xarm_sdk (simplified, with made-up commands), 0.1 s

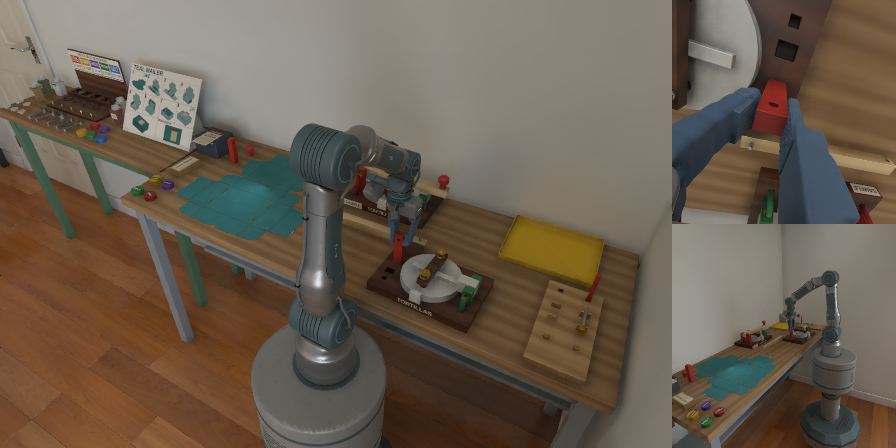R 397 36 113, 1 1 -100, -9 100 1, 25. Base. Camera -508 -497 987, 60 50 -62, 63 -78 -2
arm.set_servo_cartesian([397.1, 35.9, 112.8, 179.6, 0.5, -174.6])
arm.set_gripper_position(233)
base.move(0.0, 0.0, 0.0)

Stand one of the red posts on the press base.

arm.set_servo_cartesian([396.7, 35.9, 99.9, 179.5, 0.4, -174.6])
arm.set_gripper_position(0)
base.move(0.1, -0.1, 0.0)
